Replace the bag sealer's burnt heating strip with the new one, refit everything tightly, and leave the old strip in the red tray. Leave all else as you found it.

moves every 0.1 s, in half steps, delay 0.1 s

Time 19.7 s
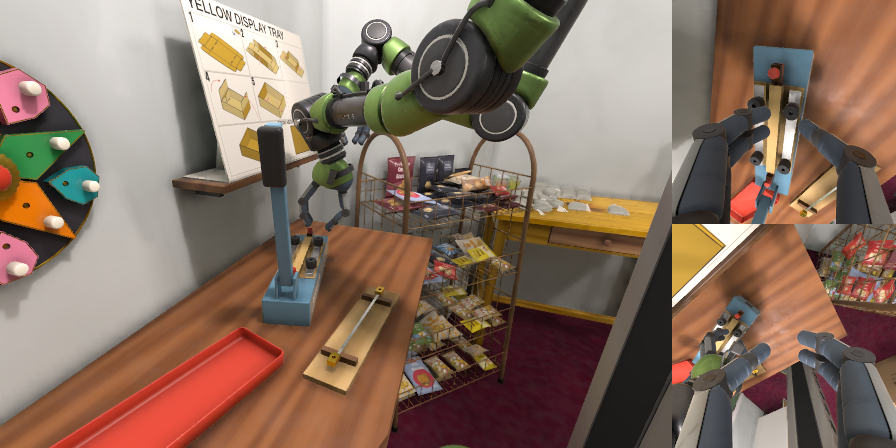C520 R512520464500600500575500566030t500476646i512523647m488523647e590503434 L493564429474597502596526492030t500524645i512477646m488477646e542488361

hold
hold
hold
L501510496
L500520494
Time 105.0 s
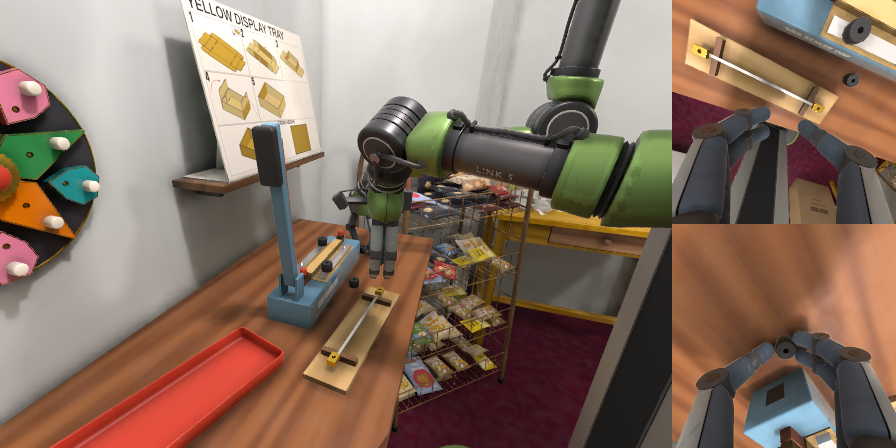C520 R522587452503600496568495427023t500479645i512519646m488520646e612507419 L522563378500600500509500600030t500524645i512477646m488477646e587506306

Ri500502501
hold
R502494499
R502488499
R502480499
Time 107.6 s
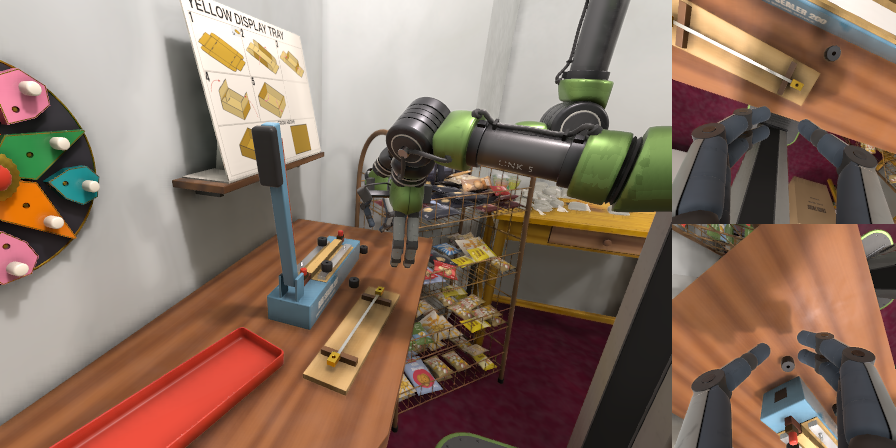C520 R532576461503600496568495427030t500476645i512523647m488522646e624507428 L532563387500600500509500600030t500524645i512477646m488477646e598506316

hold
hold
hold
hold
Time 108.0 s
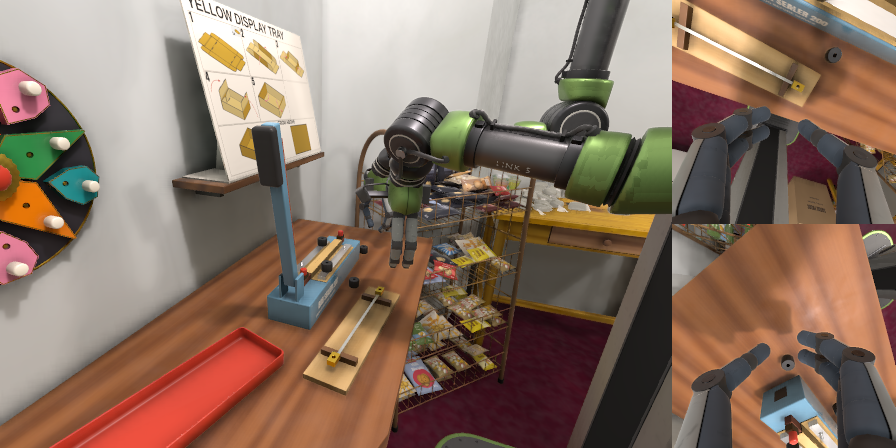C520 R532576462503600496568495427030t500476645i512523647m488522646e624507428 L532563388500600500509500600030t500524645i512477646m488477646e597506315

hold
hold
hold
R499498498500518500500
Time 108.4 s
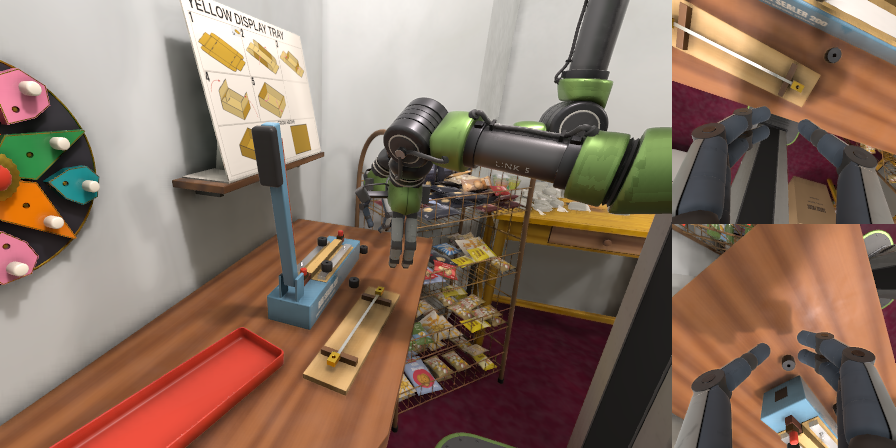C520 R532576462503600496568495427030t500476645i512523647m488522646e624507428 L532563388500600500509500600030t500524645i512477646m488477646e597506316

R493496496502538501500
R483496492502564501500
R476496488506584505500
R471496486504596507500
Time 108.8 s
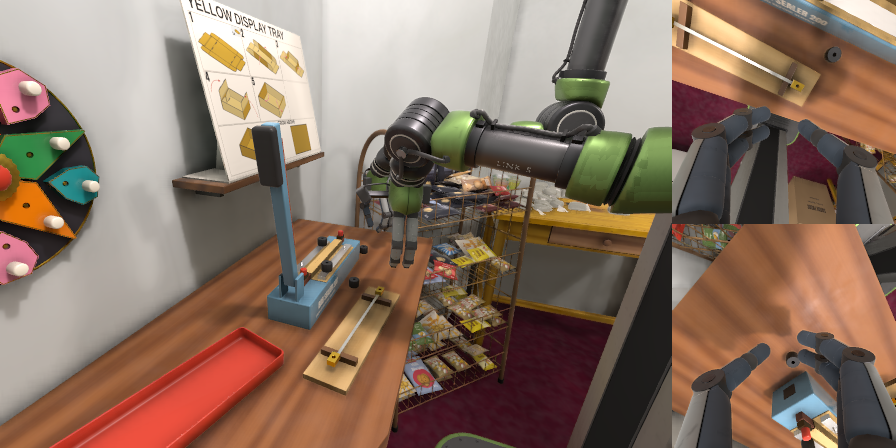C520 R531576461502600496553496415030t500476645i512523647m488522646e622507429 L532563388500600500509500600030t500524645i512477646m488477646e597506315

R471498486505602511500
R473498485504604513500
R473498485503604518500
R473496485500604521500
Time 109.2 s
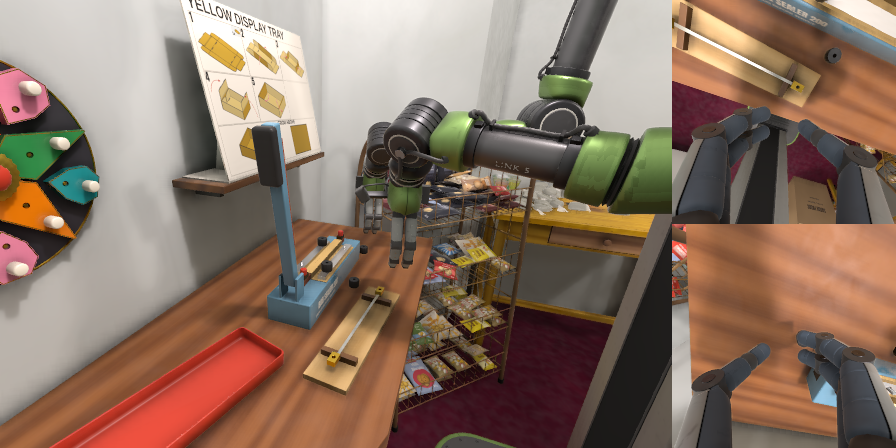C520 R525576459496600499498499400030t500476645i512523647m488522646e612507430 L532563388500600500509500600030t500524645i512477646m488477646e597506316

R473494487496602522500
R473490487492602523500
R473488487488602524500
R475484487485602525500
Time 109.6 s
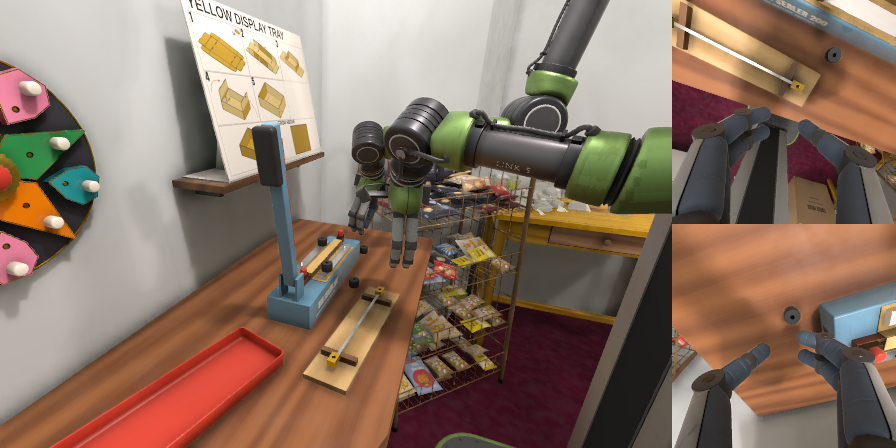C520 R520575457484599504441494419030t500476645i512523647m488522646e604505431 L532563388500600500509500600030t500524645i512477646m488477646e597506315

R478482488483600526500
R478476488478600525500
R478474488474598524500
R477470486471598521500
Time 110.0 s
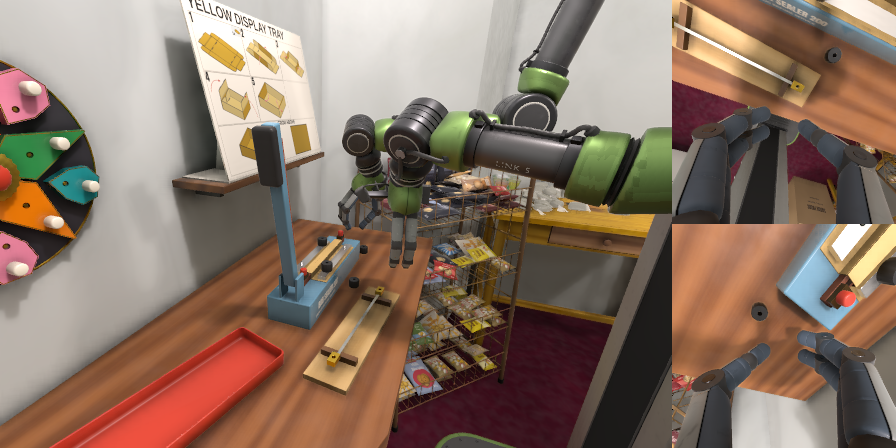C520 R515573454472596508409476467030t500476645i512523647m488522646e600504432 L532563388500600500509500600030t500524645i512477646m488477646e597506315

R476470484468598520500
R475470480467598514500
R477470478465598510500
R476472474464598504500
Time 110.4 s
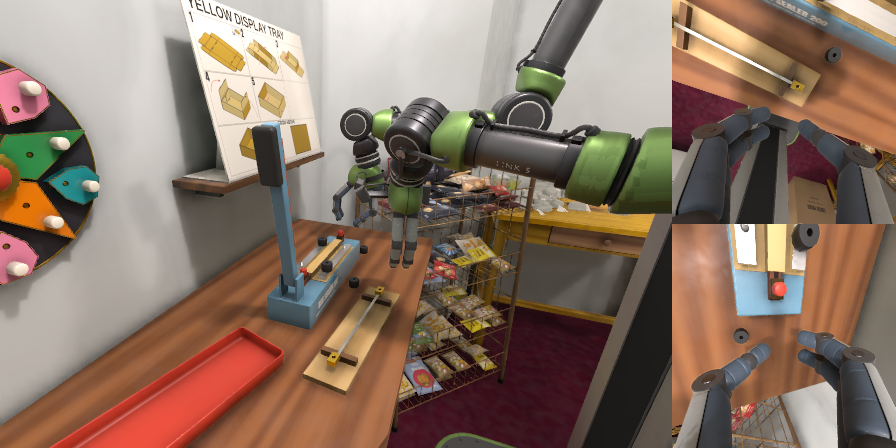C520 R511568452466593510411464527030t500476645i512523647m488522646e599504433 L532563388500600500509500600030t500524645i512477646m488477646e597506315

R476474469465600500500
R477478465465600494500
R475484459467600489500
R474488455470598484500
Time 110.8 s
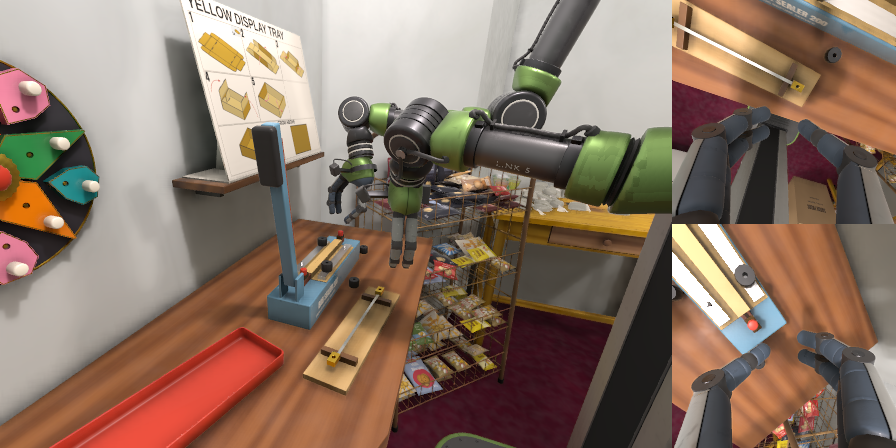C520 R506563447471595510443475578030t500476645i512523647m488522646e597503435 L532563388500600500509500600030t500524645i512477646m488477646e597506315

R473492452473598479500
R473498450479600477500
R470502448483602478500
R470508446488600481500
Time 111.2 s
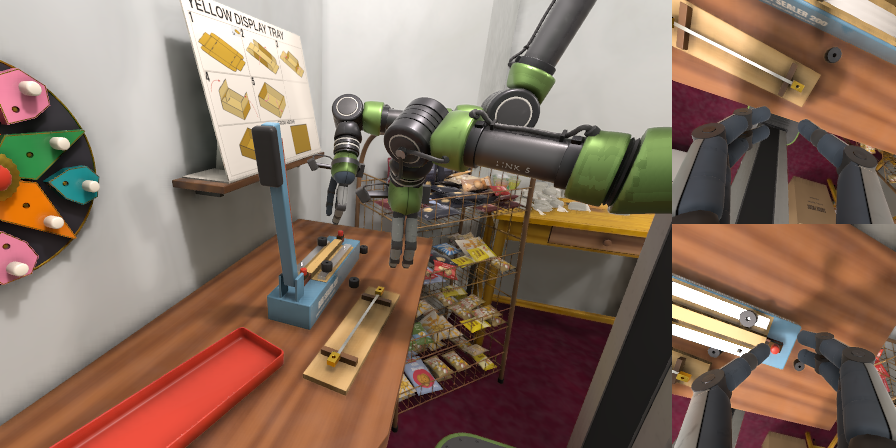C520 R502562439487599507495492600030t500476645i512523647m488522646e593502435 L532563388500600500509500600030t500524645i512477646m488477646e597506315

R470510448491596484500
R472512456495580489500
R478508467498560494500
R488506481499536498500
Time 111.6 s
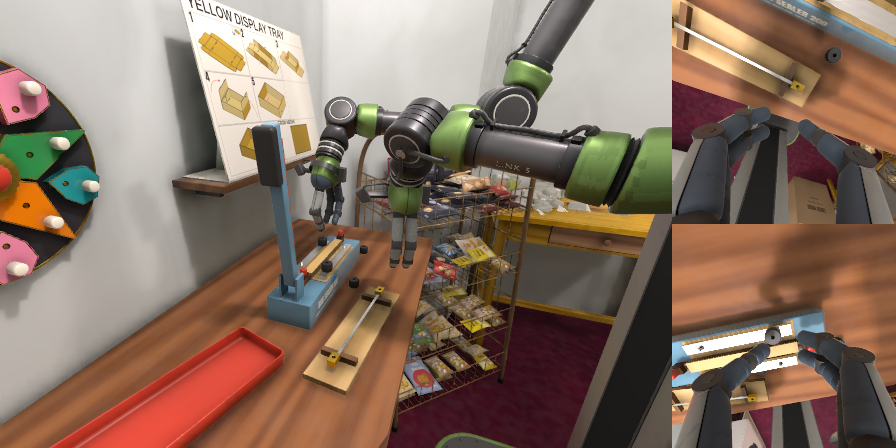C520 R496564431501600505549495587030t500476645i512523647m488522646e590501433 L532563388500600500509500600030t500524645i512477646m488477646e597506315

hold
hold
hold
hold
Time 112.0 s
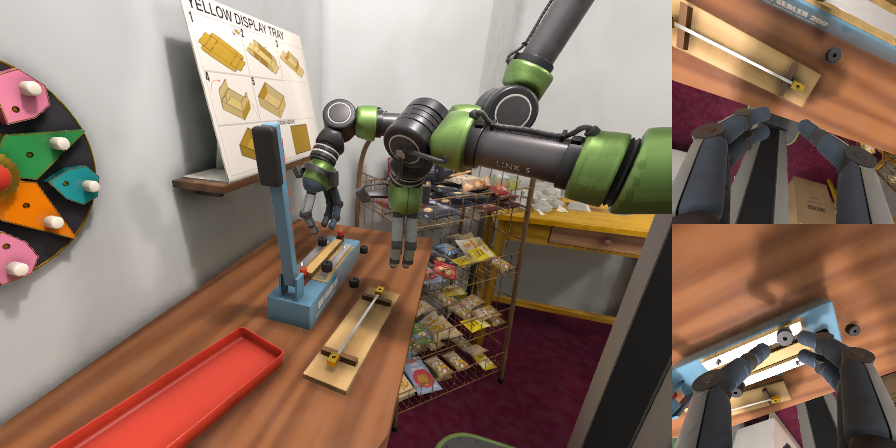C520 R495565428503600504562495578030t500476645i512523647m488522646e590501431 L532563388500600500509500600030t500524645i512477646m488477646e597506315

hold
hold
R502498501
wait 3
R504510501
R504522501
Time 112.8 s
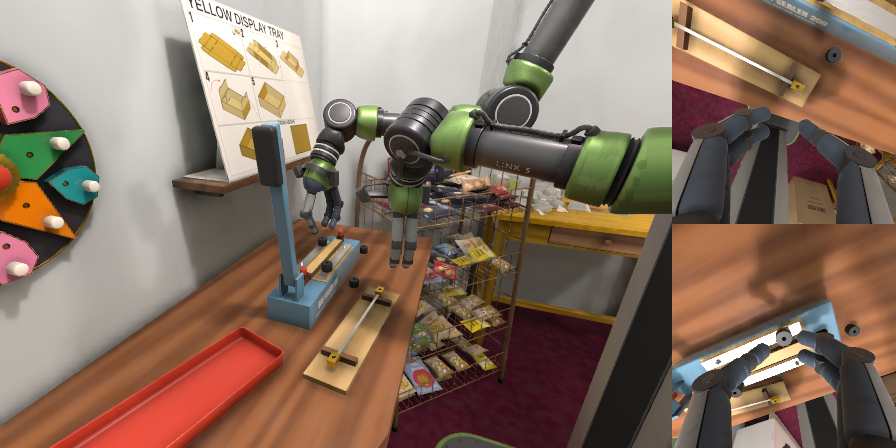C520 R495565429503600504562495578030t500476645i512523647m488522646e590501432 L532563388500600500509500600030t500524645i512477646m488477646e597506315

R504530501
R502528499
R502522499
R502516499
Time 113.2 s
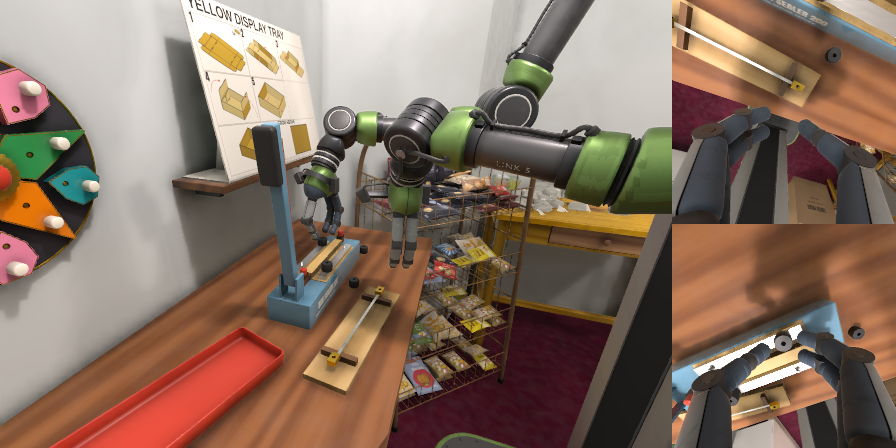C520 R495569429503600504562495578030t500476645i512523647m488522646e590501432 L532563388500600500509500600030t500524645i512477646m488477646e597506315

hold
hold
hold
hold
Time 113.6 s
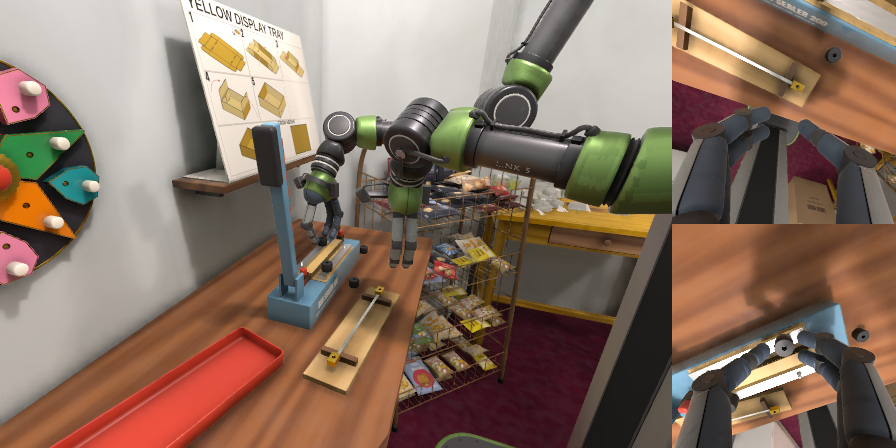C520 R495571429503600504562495578030t500476645i512523647m488522646e589501432 L532563388500600500509500600030t500524645i512477646m488477646e597506315

Rt500508500i500495500m500492500
Rt500510500m500491500
Rt500504500i500495500m500496500
Rt500499500i500495500m500495500
R502498501i500495500
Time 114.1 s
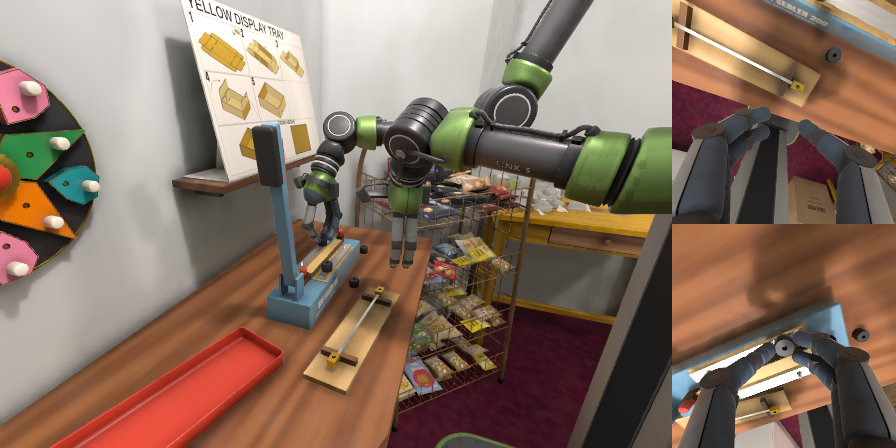C520 R495571429503600504562495578018t500482646i512518647m488516646e589501432 L532563388500600500509500600030t500524645i512477646m488477646e597506315

Rt500503499i500498499m500499499
Rt500509497i500496498m500496498
Rt500510497i500496498m500495498
R502498499500488500500t500507498i500498499m500497499
R504498501500464500500t500507498i500497499m500495499
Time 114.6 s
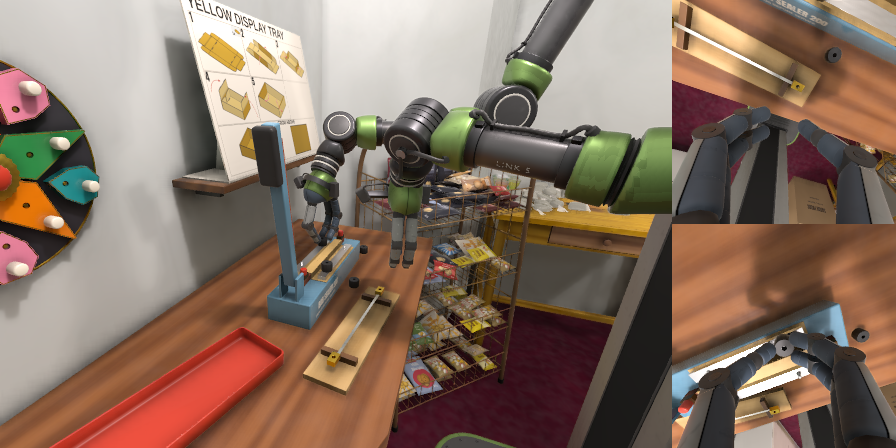C520 R495571429503600504562495578014t500483645i512514646m488514646e589501432 L532563388500600500509500600030t500524645i512477646m488477646e597506315

R504498501500430500500t500508497i500496498m500494498
R504498501500398500500t500510496i500495498m500493497
R504498501500376500500t500512496i500494498m500493497
R504498501500366500500t500513495i500494498m500492497
